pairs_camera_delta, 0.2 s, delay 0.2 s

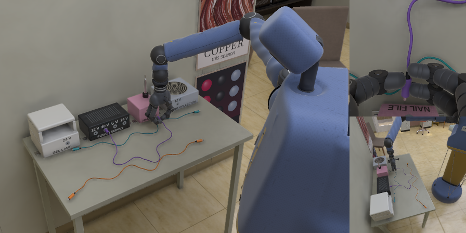R -73 21 2116, -2 83 56, -83 30 -47, 2, tips 0 -14 157, 15 9 160, -15 13 160. Base. Camera 1257, 2 -83 -56

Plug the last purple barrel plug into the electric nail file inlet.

position x=-24 y=-7 z=+25 rotation rx=+0.4 ry=-1.9 rz=-0.9 grip=-2 thumb thumb_x=+0 thumb_y=+12 thumb_z=-6 index index_x=+0 index_y=-12 index_z=-7 middle middle_x=+0 middle_y=-12 middle_z=-7 | base forward=+0 left=+0 turn_left=+0.0
